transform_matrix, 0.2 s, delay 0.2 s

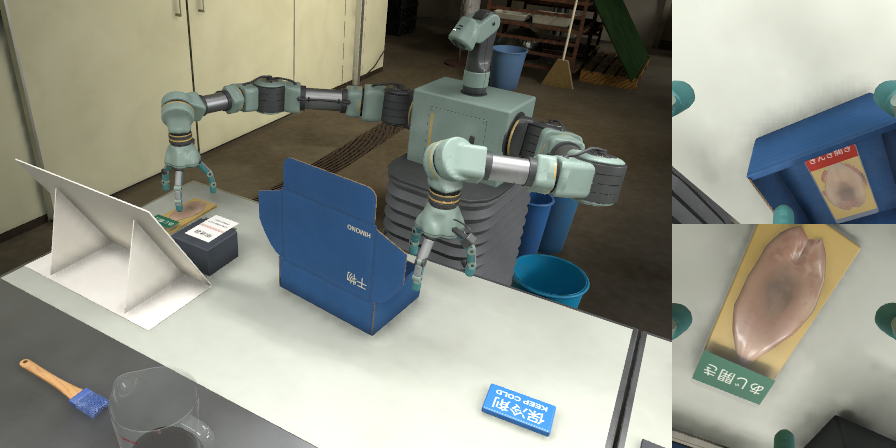R 549 -557 78, 0 0 -100, -11 99 0, 133, tips 0 -75 146, 65 37 147, -64 37 147. L 521 188 151, 0 -1 -100, 100 7 0, 130, tips 0 73 146, 63 -36 146, -63 -37 146. Base. Camera 1439 616 803, -70 -52 -49, -61 79 4
right matrix: -0.993 -0.114 -0.002 0.549 -0.114 0.993 0.003 -0.557 0.002 0.003 -1.000 0.078; gripper: 0.133; thumb: 0.000 -0.075 0.146; index: 0.065 0.037 0.147; middle: -0.064 0.037 0.147
left matrix: -0.066 0.998 -0.001 0.521 0.998 0.066 -0.005 0.188 -0.005 -0.001 -1.000 0.151; gripper: 0.130; thumb: 0.000 0.073 0.146; index: 0.063 -0.036 0.146; middle: -0.063 -0.037 0.146
base: 0.000 0.000 0.000

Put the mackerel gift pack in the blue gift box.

right matrix: -0.993 -0.115 -0.002 0.549 -0.115 0.993 0.001 -0.557 0.002 0.002 -1.000 0.074; thumb: 0.000 -0.074 0.146; middle: -0.065 0.038 0.147
left matrix: -0.123 0.992 0.003 0.561 0.992 0.123 -0.002 0.303 -0.002 0.003 -1.000 0.136; gripper: 0.131; index: 0.064 -0.036 0.146; middle: -0.064 -0.037 0.146
